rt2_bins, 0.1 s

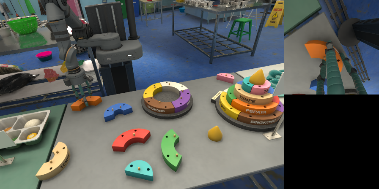R 296 -208 25, 0 0 -100, -97 -22 0, 65. Base. Camera 1134 49 582, -81 9 -57, 18 98 -10

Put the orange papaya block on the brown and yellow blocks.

0 131 135 135 128 128 138 143 128 128 128
